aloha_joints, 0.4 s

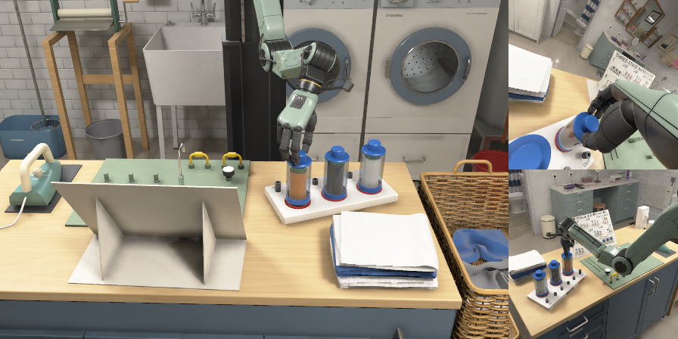R joints -15 26 87 -29 -89 48, 709 80 1051, 0 0 -100, 78 -63 0, 42, tips 19 25 149, 31 86 150, 8 86 150, -13 49 79. Torso joints 819. Camera 1926 -94 1725, -86 3 -51, 5 100 -2
[-0.266, 0.450, 1.514, -0.511, -1.554, 0.843, 0.36, 0.019, 0.025, 0.149, 0.031, 0.086, 0.150, 0.008, 0.086, 0.150, -0.013, 0.049, 0.079, 0.819]

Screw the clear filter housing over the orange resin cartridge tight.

[-0.142, 0.377, 1.631, -0.149, -1.378, 0.226, 0.36, 0.019, 0.025, 0.149, 0.031, 0.086, 0.150, 0.008, 0.086, 0.150, -0.013, 0.049, 0.079, 0.819]
